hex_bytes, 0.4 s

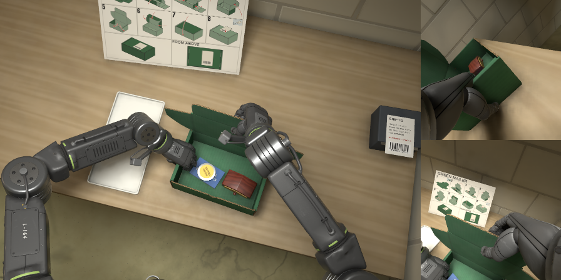R 62 933 352, -40 91 14, 34 0 94, 18, tips 13 24 104, 17 54 105, 4 54 106, -11 54 102, -23 56 92. L -79 1205 329, 1 100 1, -93 0 36, 6, tips 14 -32 102, 18 -50 104, 3 -51 104, -10 -50 103, -24 -51 92. Base. Camera 2043, 0 95 32, 100 0 0

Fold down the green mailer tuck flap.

7FE804802800800800F1780182A8018007B58018007A47FD7FF7A88057FF7AE8008057FB7FB800800800E897F483D8197FD7DF8068007F4808800800800800800800800800800
